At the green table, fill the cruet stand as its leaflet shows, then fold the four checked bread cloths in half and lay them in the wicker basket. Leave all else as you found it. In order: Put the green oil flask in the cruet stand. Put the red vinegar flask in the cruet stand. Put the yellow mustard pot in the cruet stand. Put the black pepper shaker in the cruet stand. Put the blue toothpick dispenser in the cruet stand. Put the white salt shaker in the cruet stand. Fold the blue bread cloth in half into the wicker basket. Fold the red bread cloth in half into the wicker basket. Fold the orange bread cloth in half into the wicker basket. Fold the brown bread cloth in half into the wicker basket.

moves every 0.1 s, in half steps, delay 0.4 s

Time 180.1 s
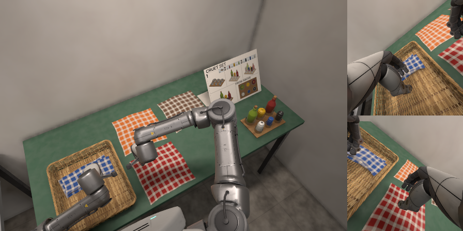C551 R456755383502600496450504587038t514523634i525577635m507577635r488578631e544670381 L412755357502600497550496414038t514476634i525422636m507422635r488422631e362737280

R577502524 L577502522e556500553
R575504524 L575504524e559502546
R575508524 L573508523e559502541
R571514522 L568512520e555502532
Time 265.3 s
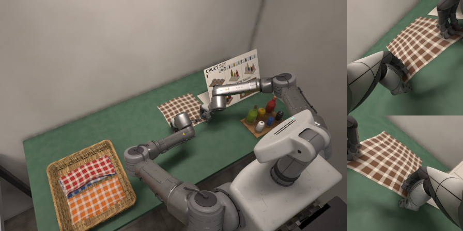C551 R545788470505599488458513590031t515527634i525574636m507575635r488575631e631694448 L504788446506599488538487409031t515473634i524427636m507425635r489425631e459715357

R498502478i500501500 L498502480
R498502478m500498500 L498502480i500498500m499502500
R496502478i499502500 L496502480
R496504478 L496504480
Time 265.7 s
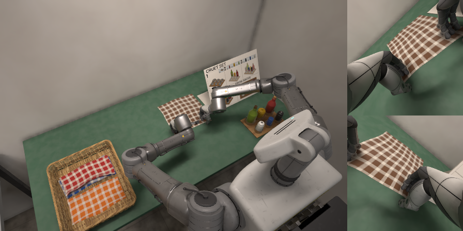C551 R545788467506599488458513590030t515527634i525571635m506576635r488575631e631694448 L504788443505599488538487409031t515473635i525428635m507424636r489425631e457715355

R496504478i500501500 L496504480
R497504476m500499501 L496502478
R497504476 L496502478i499504499
R497502476m500501500 L496504480i499505499
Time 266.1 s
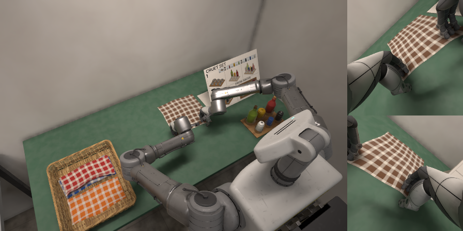C551 R544788464506599488458513590031t515527634i524574635m506575635r488575631e631695448 L504788439506599488538487408033t515473634i525423636m506426635r489425631e455715353

R497504476 L496502480i499505499
R498504478 L498502480m501499500
R498504478i500498500 L498502480i500503500
R496504478m500499500 L499500482
